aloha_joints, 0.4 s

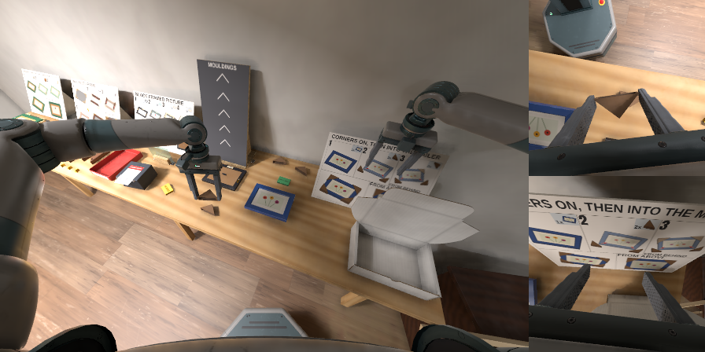R joints 89 64 -89 105 83 -87 67, 594 -442 241, 11 -4 -99, -44 -90 -2, 93. L joints 86 41 -100 106 94 -84 -119, 532 198 157, -19 3 -98, 6 100 2, 75. Torso joints 850. Base. Head 0 48. Camera 130 -20 713, 67 1 -74, 0 -100 -1
[1.507, 0.708, -1.746, 1.841, 1.633, -1.471, -2.076, 0.59, 1.560, 1.115, -1.558, 1.825, 1.455, -1.523, 1.171, 0.73, 0.850, 0.000, 0.000, 0.000, 0.000, 0.839]

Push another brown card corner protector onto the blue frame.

[1.508, 0.711, -1.745, 1.853, 1.632, -1.469, -2.064, 0.55, 1.561, 1.122, -1.558, 1.837, 1.451, -1.523, 1.176, 0.73, 0.850, 0.028, 0.093, 0.166, 0.000, 0.838]
